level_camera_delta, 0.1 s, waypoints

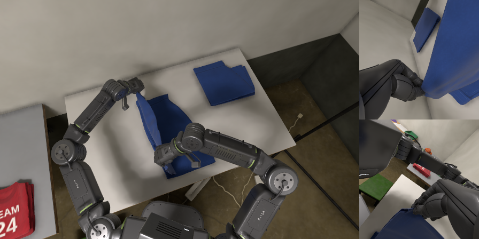R -52 797 165, -7 99 -9, -97 -9 -23, 0, tips 11 38 105, 18 42 105, 3 43 106, -11 38 103, -24 40 92. L -199 897 542, -20 92 33, -86 0 -51, 0, tips 10 -37 104, 19 -42 105, 3 -39 106, -11 -38 102, -24 -40 92. Base. Camera 1080, 1 92 40, 100 -1 0

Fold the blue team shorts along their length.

R452492482501500499500t510543468i497475486m502487493r500500500l500501500 L456488484502502501500t505479490i497516492m502508495r500500500l500500500 B500500500
